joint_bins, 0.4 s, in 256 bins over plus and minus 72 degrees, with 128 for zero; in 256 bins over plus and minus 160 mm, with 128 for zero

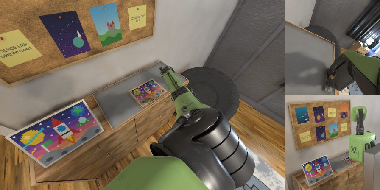R joints 29 42 42 -78 89, 423 -651 34, 1 2 -100, -39 -92 -2, 11, tips 15 34 124, 24 61 125, 6 60 125, -10 40 66. Torso joints 914. Base. Head -40 52. Camera 108 -49 712, 47 -39 -79, -64 -77 0

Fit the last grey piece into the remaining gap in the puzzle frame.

128 128 127 128 128 3 128 129 128 128 125 128 128 125 128 128 128 128 128 128 128 128 128 128
